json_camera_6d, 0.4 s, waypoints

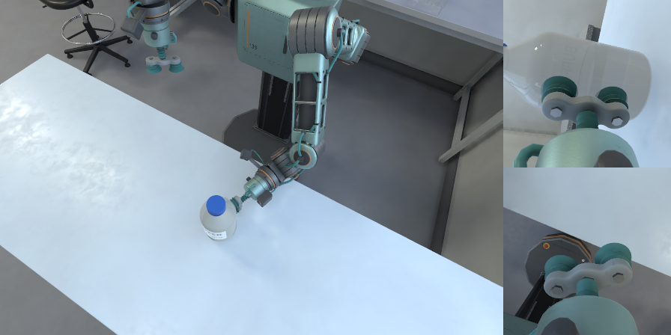R -189 -216 567, -4 63 78, -99 9 -12, 40. L -50 103 644, -74 61 -28, 1 44 90, 0. Camera 1589, 5 -49 -87
{"right": {"position": [-0.189, -0.216, 0.567], "rotation": [0.144, 0.775, -0.615, -0.989, 0.088, -0.120], "gripper": 0.040}, "left": {"position": [-0.050, 0.103, 0.644], "rotation": [-0.671, -0.663, 0.332, 0.013, 0.437, 0.899], "gripper": 0.000}}

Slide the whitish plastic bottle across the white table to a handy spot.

{"right": {"position": [-0.270, -0.135, 0.566], "rotation": [0.448, 0.726, -0.522, -0.891, 0.312, -0.331], "gripper": 0.040}, "left": {"position": [-0.158, 0.013, 0.687], "rotation": [-0.579, -0.723, 0.377, 0.022, 0.448, 0.894], "gripper": 0.000}}
